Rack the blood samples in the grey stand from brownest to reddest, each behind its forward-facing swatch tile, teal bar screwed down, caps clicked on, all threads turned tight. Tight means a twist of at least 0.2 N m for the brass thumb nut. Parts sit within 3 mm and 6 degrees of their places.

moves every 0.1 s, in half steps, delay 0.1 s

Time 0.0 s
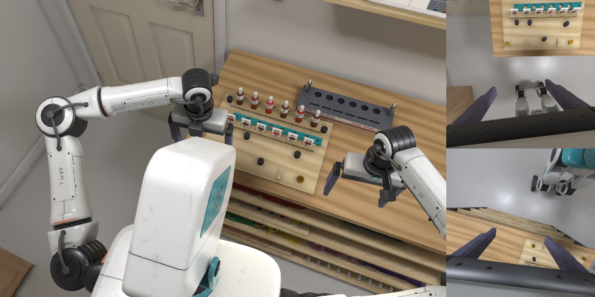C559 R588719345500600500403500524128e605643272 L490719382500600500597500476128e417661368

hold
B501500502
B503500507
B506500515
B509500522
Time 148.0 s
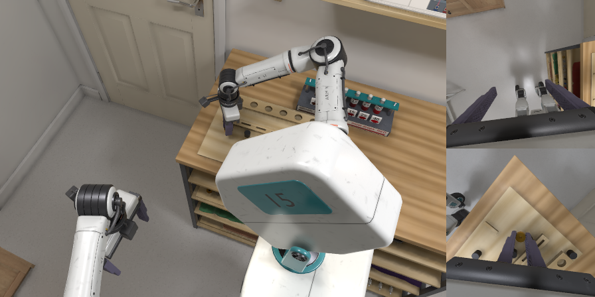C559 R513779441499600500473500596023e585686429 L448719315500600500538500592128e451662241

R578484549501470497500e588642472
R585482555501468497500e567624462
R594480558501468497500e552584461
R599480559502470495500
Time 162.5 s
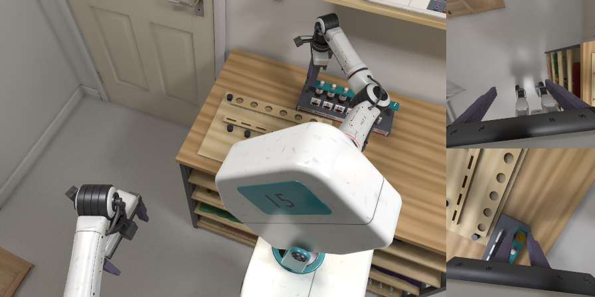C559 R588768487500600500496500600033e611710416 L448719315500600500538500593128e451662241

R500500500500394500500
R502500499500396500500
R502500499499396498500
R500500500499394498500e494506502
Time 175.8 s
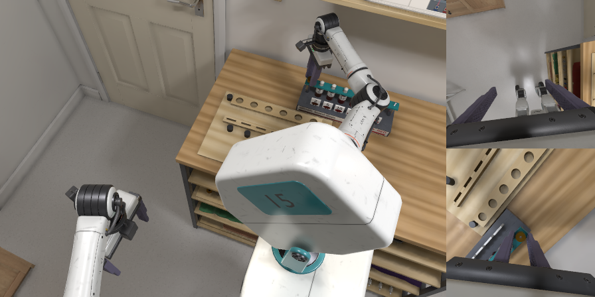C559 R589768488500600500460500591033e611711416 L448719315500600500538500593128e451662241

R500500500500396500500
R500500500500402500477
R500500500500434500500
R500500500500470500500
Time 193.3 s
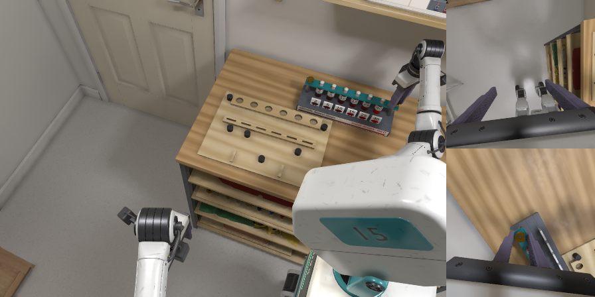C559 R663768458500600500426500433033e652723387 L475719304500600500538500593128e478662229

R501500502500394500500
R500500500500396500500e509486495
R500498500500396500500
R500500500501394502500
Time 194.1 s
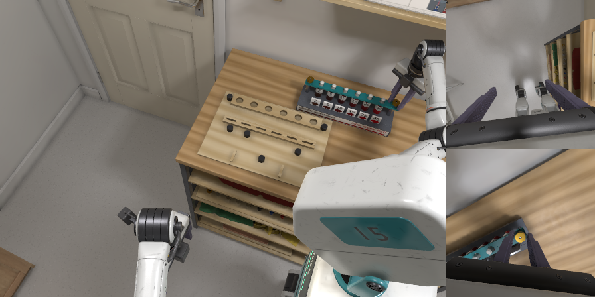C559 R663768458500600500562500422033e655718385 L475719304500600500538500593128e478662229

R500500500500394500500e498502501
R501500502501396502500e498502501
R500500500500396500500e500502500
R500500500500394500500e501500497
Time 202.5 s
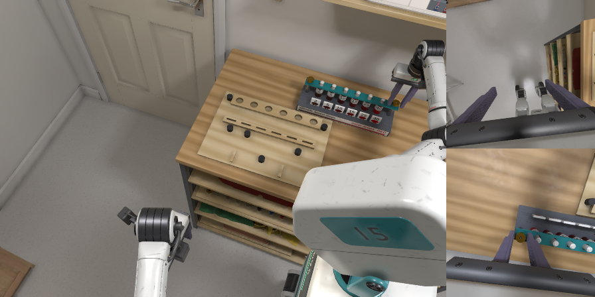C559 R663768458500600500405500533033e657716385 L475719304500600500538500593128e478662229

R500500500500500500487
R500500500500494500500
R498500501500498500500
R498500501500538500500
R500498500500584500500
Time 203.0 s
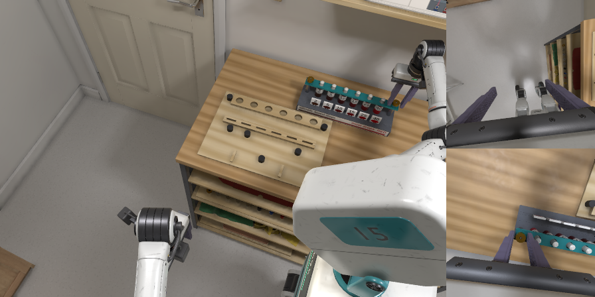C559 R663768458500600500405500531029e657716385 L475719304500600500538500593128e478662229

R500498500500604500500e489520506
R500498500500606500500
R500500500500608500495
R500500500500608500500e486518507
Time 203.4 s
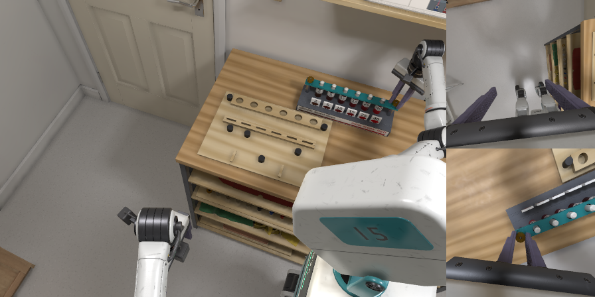C559 R663768458500600500458500591023e654720386 L475719304500600500538500593128e478662229

R500500500500608500500
R500500500500608500500
R500500500500606500500e482520510
R500500500500606500500e489512506
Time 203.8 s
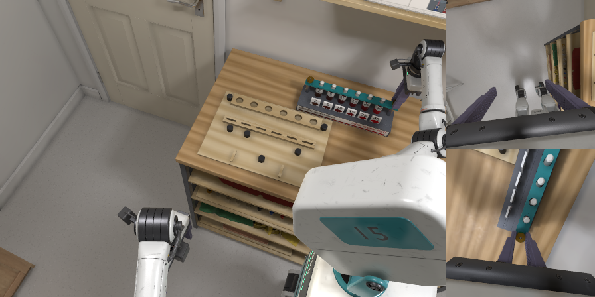C559 R663768458500600500538500592023e651724388 L475719304500600500538500593128e478662229

R500498500500608500500
R499498498500608500500e500500500
R499498498500606500500e506496498
R499498498500606500500
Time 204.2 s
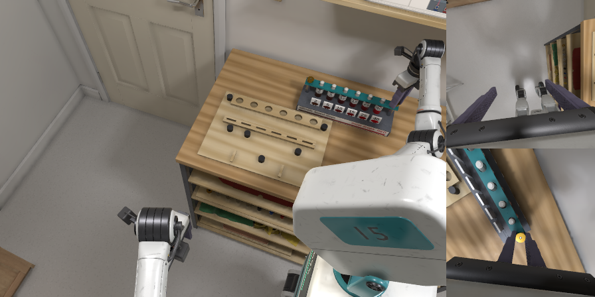C559 R663768458500600500590500544023e650725388 L475719304500600500538500593128e478661229

R499498498500608500500e500500500
R499498498500608500500
R499498498500608500500e504496499
R499498498500608500500
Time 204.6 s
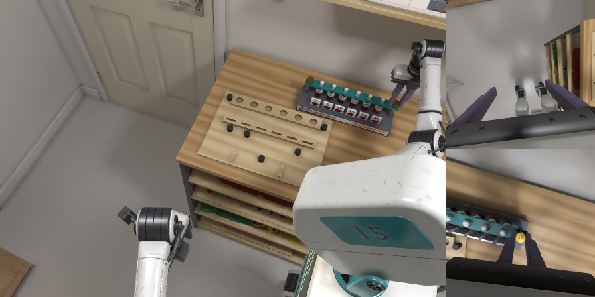C559 R663768458500600500589500455023e650724388 L475719304500600500538500593128e478662229

R499498498500606500500e501498502
R497498499500606500500
R497498499500608500500e501498502
R497498499500608500500e504496501
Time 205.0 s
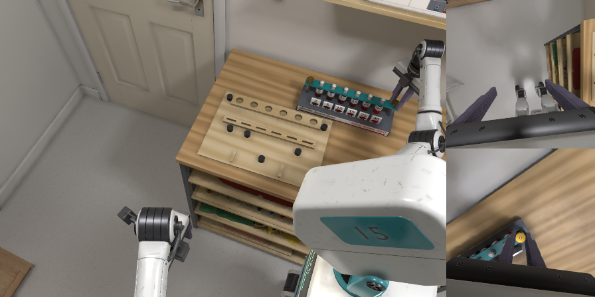C559 R663768458500600500538500407023e650725388 L475719304500600500538500593128e478661229

R499498498500606500500e501498502
R497498499500606500500e503496501
R498498501500608500500
R498498501500608500500e499500503
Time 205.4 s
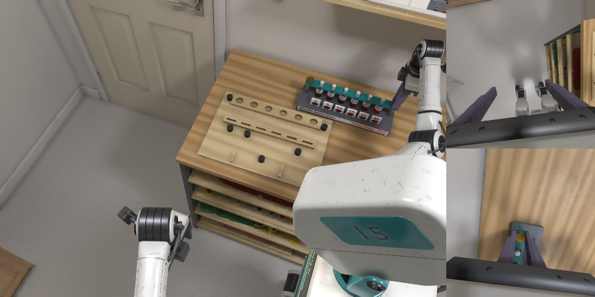C559 R663768458500600500449500414023e650725388 L475719304500600500538500593128e478662229

R498498501500608500500
R498498501500598500510
R498498501500556500500
R498498501500504500500
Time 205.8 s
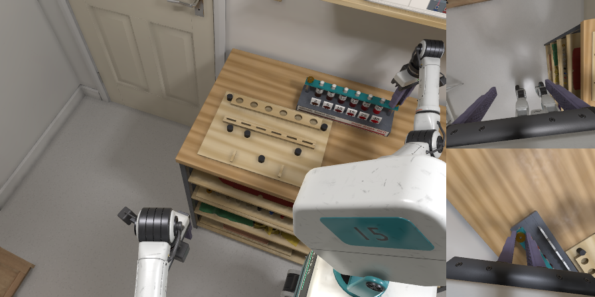C559 R663768458500600500404500472023e649726389 L475719304500600500538500593128e478662229

R500498500500450500500
R500498500500410500500
R500500500500396500500
R500500500501396502500
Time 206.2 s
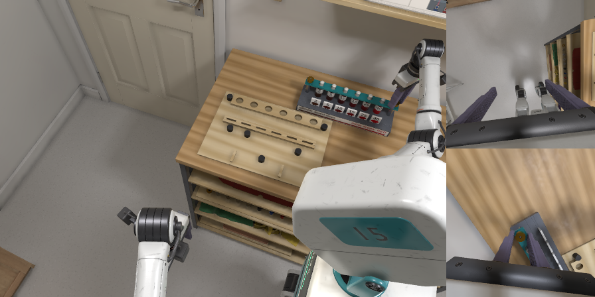C559 R663768458500600500426500433033e652723387 L475719304500600500538500593128e478662229

R502500499501396502500
R502500499500394500500
R500500500500394500500e509486495
R500500500500396500500
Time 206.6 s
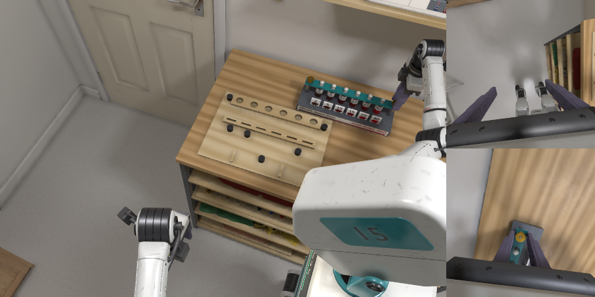C559 R663768458500600500497500400033e655719386 L475719304500600500538500593128e478662229

R500500500500396500500e507490495
R500500500500394500500e501500497
R500500500501394502500
R500500500501396502500e500502500
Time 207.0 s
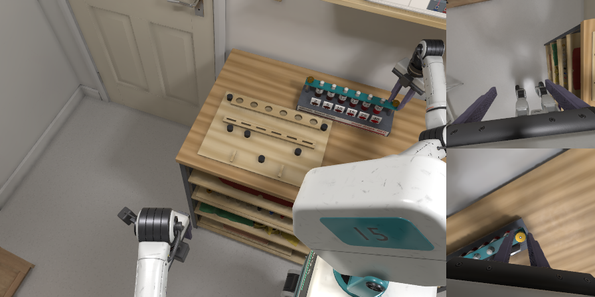C559 R663768458500600500563500422033e655718385 L475719304500600500538500593128e478662229

R500500500500396500500
R498500501500394500500e498502501
R500500500500394500500e497504499
R500500500500396500500e499502498
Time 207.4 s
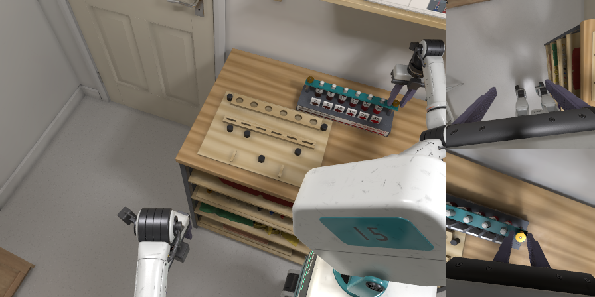C559 R663768458500600500600500501033e655717385 L475719304500600500538500593128e478661229

R502500499500396500500e498504501
R500500500500394500500
R500500500500394500500e500502500
R500500500500394500500
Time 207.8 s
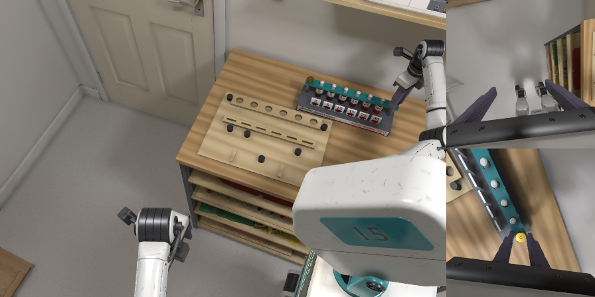C559 R663768458500600500568500573033e656718385 L475719304500600500538500593128e478662229

R498500501501396502500e498504501
R500500500500396500500e497504503
R500500500500394500500e501498502
R500500500500394500500e499498504
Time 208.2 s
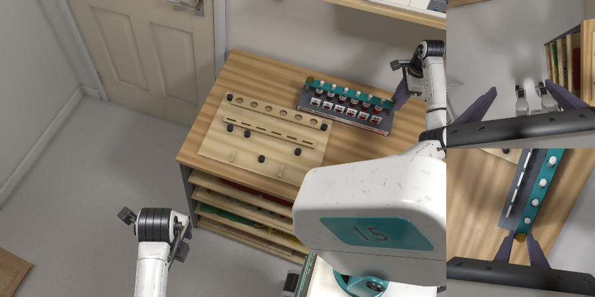C559 R663768458500600500505500600033e655718385 L475719304500600500538500593128e478662229

R500500500500396500500
R500500500500396500500e500498500
R502500499500394500500e497504503
R500500500500402500500
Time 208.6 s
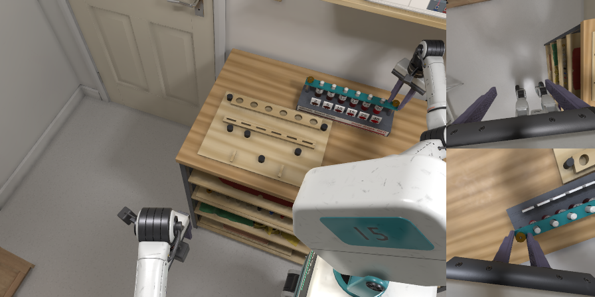C559 R663768458500600500431500573033e656717385 L475719304500600500538500592128e478661229

R500500500499440498500
R500500500500480500500
R500500500500496500500
hold
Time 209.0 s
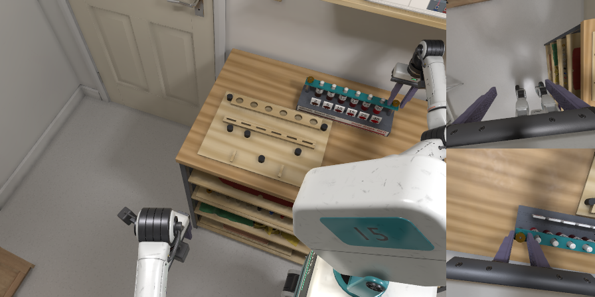C559 R663768458500600500406500533033e656716385 L475719304500600500538500593128e478662229

R500500500500500500487
R500500500500496500500
R500500500500498500500
R500500500500538500500
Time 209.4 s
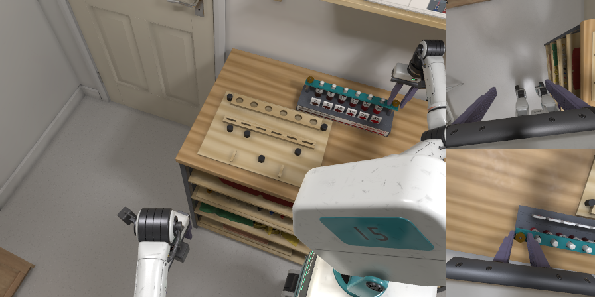C559 R663768458500600500405500531025e656716385 L475719304500600500538500593128e478662229

R500500500500584500500e491516505
R500500500500604500500
R500500500500606500494e487520506
R500500500500606500500
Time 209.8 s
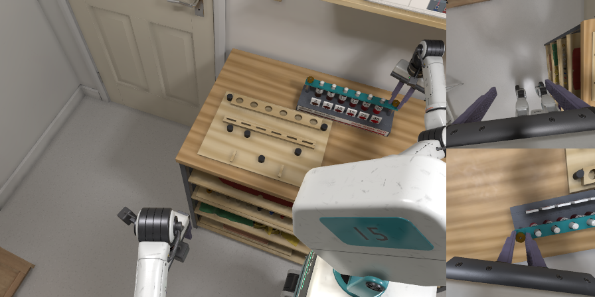C559 R663768458500600500440500580024e654720386 L475719304500600500538500593128e478662229

R500500500500608500500
R500500500500608500500e484520508
R502500499500608500500
R502500499500608500500
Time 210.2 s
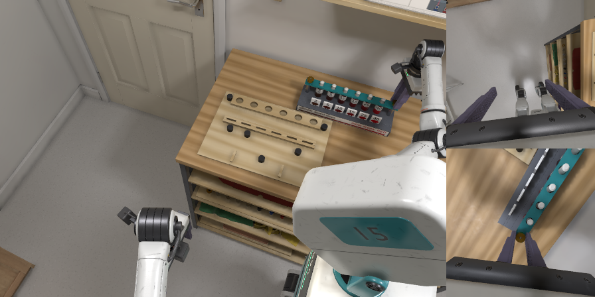C559 R663768458500600500518500598024e651724388 L475719304500600500538500593128e478661229

R500500500500606500500e495506504
R500500500500606500500e502498499
R500500500500608500500
R500500500500608500500e502498499
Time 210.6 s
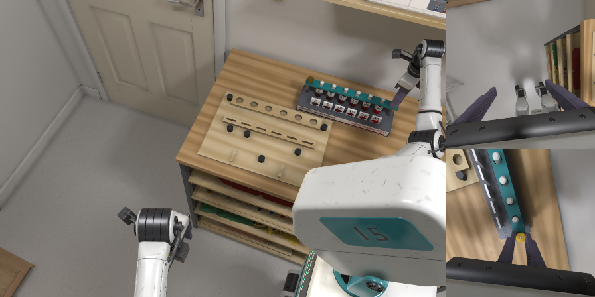C559 R663768458500600500584500553023e650725388 L475719304500600500538500593128e478661229

R500498500500606500500e506494498
R500498500500606500500
R500498500500608500500e499500503
R500498500500608500500
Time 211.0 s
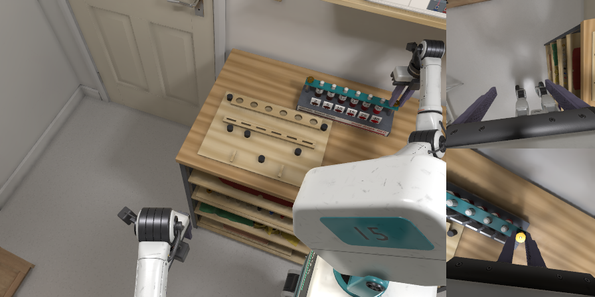C559 R663768458500600500597500474023e650725388 L475719304500600500538500593128e478662229

R500498500500608500500e503496501
R500498500500608500500
R500498500500606500500e503496501
R500498500500606500500
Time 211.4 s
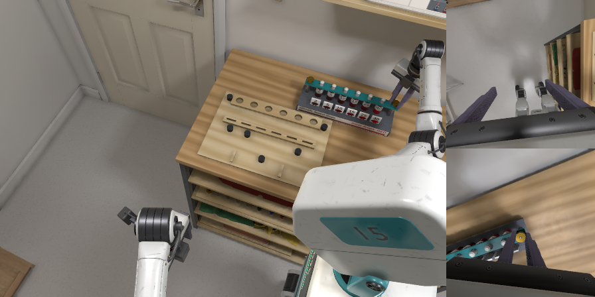C559 R663768458500600500547500412023e650725388 L475719304500600500538500593128e478662229

R500498500500608500500e499498503
R500498500500608500500e504494499
R500498500500608500500
R500498500500608500500e501498502
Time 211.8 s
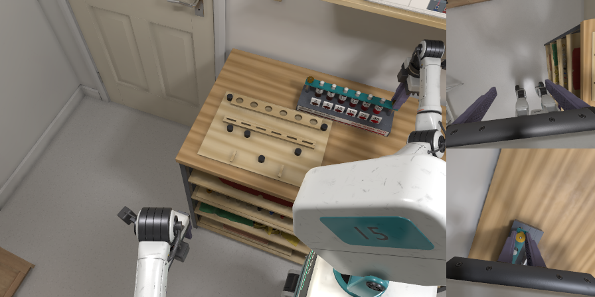C559 R663768458500600500467500405023e650725388 L475719304500600500538500593128e478661229

R500498500500606500500
R500498500500606500500
R500498500500600500510e497502503
R499498498500556500500
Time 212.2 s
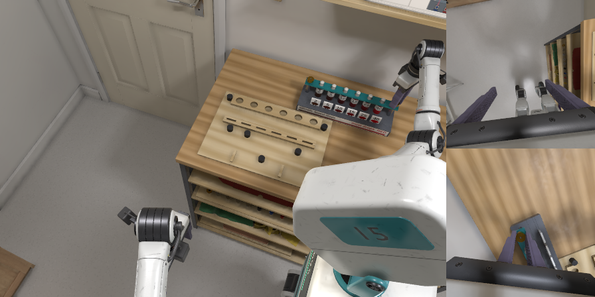C559 R663768458500600500409500459023e649726388 L475719304500600500538500593128e478662229

R499498498500504500500
R500498500500452500500
R500500500500414500500
R501502497500400500500
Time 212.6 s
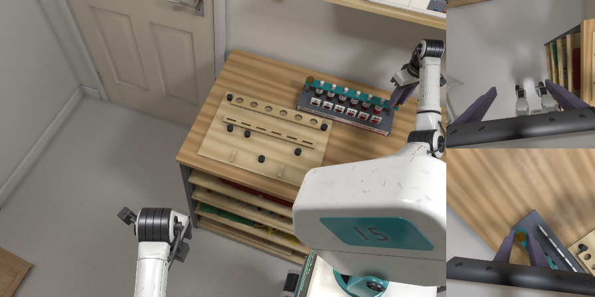C559 R663768458500600500413500450033e651723387 L475719304500600500538500593128e478662229

R500500500500398500500
R500500500500398500500
R500500500500398500500
R500500500501398502500
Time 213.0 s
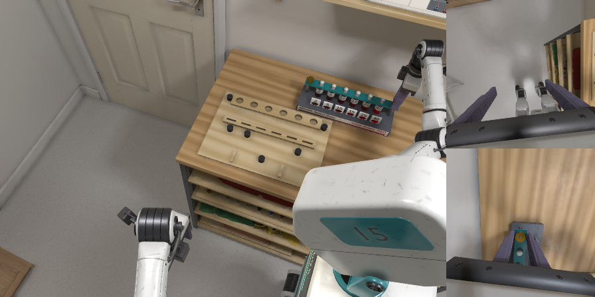C559 R663768458500600500474500403033e655719385 L475719304500600500538500593128e478662229

R500498500501398502500e508488497
R500500500500398500500e498502501
R500500500500396500500
R499500503500396500500e498500501
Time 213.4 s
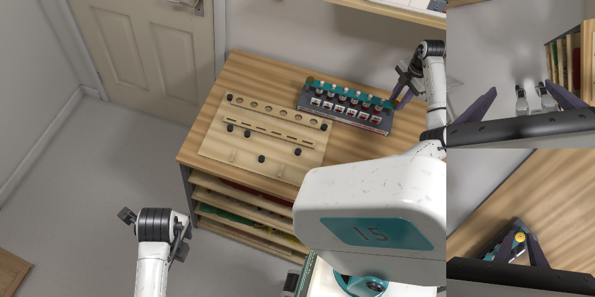C559 R663768458500600500550500413033e656717385 L475719304500600500538500592128e478661229

R500500500500398500500e496506501
R500500500500398500500
R502500499500398500500e500502500
R500500500500398500500
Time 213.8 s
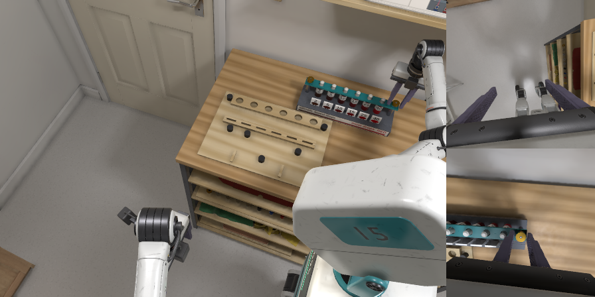C559 R663768458500600500594500465033e656717385 L475719304500600500538500593128e478662229

R498500501500398500500e498504501
R502500499500398500500
R500500500501398502500e502498499
R500500500500398500500e496506501
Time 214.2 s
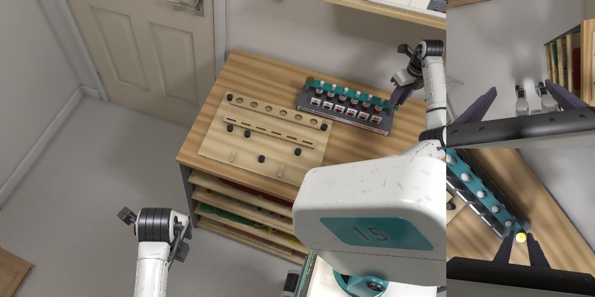C559 R663768458500600500586500550033e656717385 L475719304500600500538500593128e478662229

R500500500500398500500
R500500500500398500500e500500500
R502500499500404500500e497504503
R500500500500440500500
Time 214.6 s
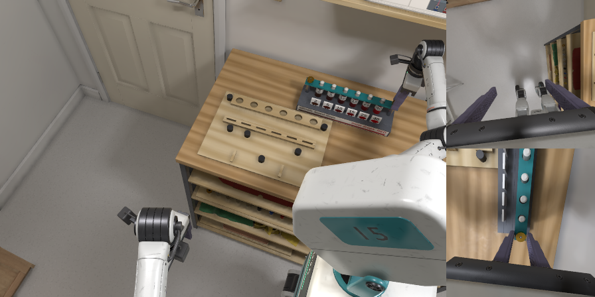C559 R663768458500600500535500594033e656717385 L475719304500600500538500593128e478662229

hold
R500500500
R500500500500500500500
hold
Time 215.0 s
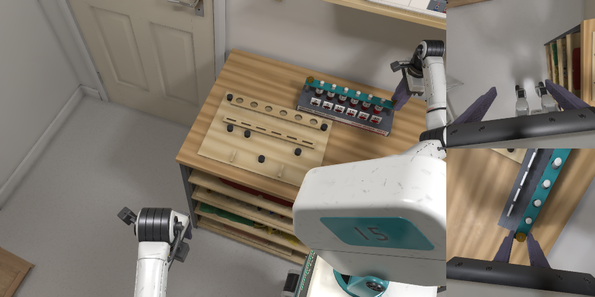C559 R663768458500600500509500600033e656718385 L475719304500600500538500593128e478661229

R500500500500500500487
R500500500500494500500
R500500500500498500500
R500500500500538500500
R500500500500582500500
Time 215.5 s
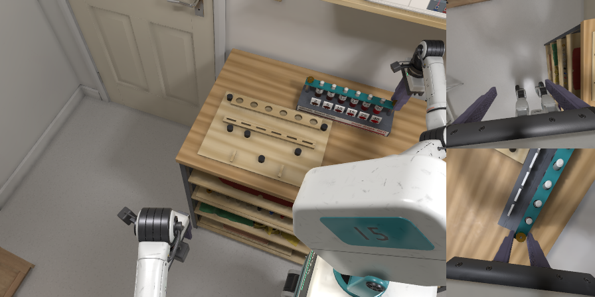C559 R663768458500600500507500600031e656717385 L475719304500600500538500593128e478661229

R500500500498602501500e487516506
R500500500498604501500
R500500500500604500493e486520507
R500500500500606500504
